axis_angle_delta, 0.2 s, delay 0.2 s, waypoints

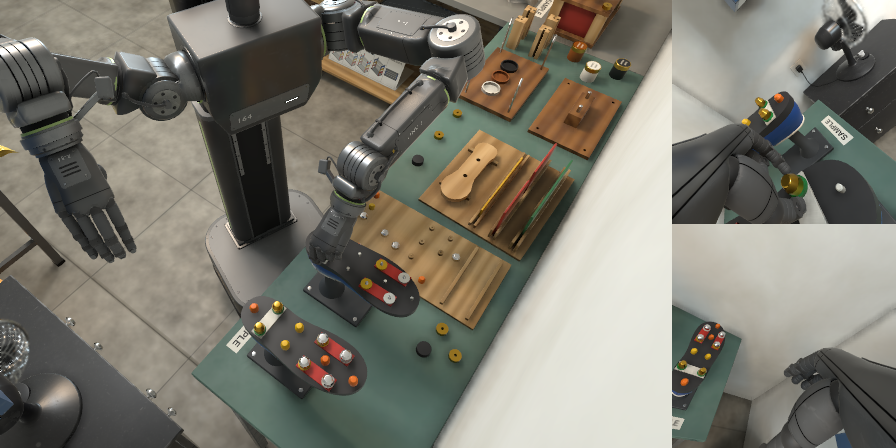R 434 -368 476, 0 0 -100, 100 0 0, 81, tips 13 -10 103, 18 89 104, 3 90 105, -11 90 102, -24 88 86. L 481 -73 198, 0 1 -100, -40 91 1, 15, tips 13 -20 104, 14 -58 105, 5 -37 55, -9 -35 48, -18 -34 44. Base. Camera 891 -315 1015, -47 30 -83, 52 85 2

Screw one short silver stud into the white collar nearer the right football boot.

right position: 0.0 0.0 0.0; rotation: -0.65 -0.76 0.01 0.1
left position: 0.0 0.0 1.0; rotation: 0.09 0.05 -0.99 0.3; gripper: 1.9; thumb: 0.0 0.3 0.0; index: -0.1 -0.2 0.0; middle: 0.0 0.0 0.7; ring: 0.0 0.2 0.7; little: 0.0 0.1 0.6
base: 0.0 0.0 0.0
